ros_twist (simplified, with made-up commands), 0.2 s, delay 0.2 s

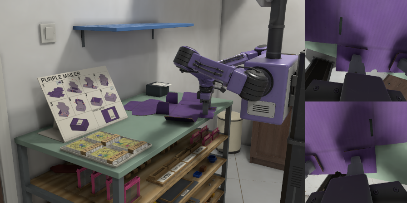R 424 -239 21, -4 16 -99, 25 -95 -17, 0. L 389 -109 21, 4 -16 -99, 25 -95 17, 0. Base. Camera -224 1462 536, 50 -83 -27, -86 -52 0

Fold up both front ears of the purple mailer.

right_twist: {linear: {x: 0.043, y: -0.164, z: 0.115}, angular: {x: -0.29, y: -0.06, z: 0.00}}
right_gripper: {position: 0.000}
left_twist: {linear: {x: -0.044, y: 0.161, z: 0.111}, angular: {x: 0.32, y: 0.08, z: 0.00}}
left_gripper: {position: 0.000}
cmd_vel: {linear: {x: 0.000, y: 0.000}, angular: {z: 0.00}}
